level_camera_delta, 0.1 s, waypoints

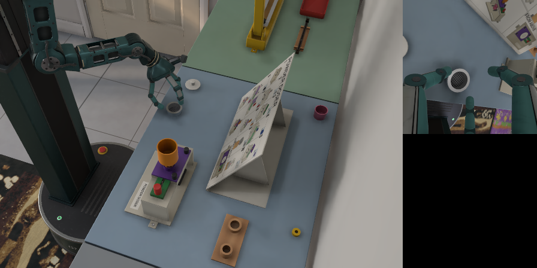R -95 1094 1016, 39 80 -45, -42 -28 -86, 80, tips 0 -48 152, 42 24 152, -42 24 152. Base. Camera 1159, 0 78 62, 100 0 0

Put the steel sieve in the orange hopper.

R496504507500498502499t500500500i501500500m500500500 B499500500
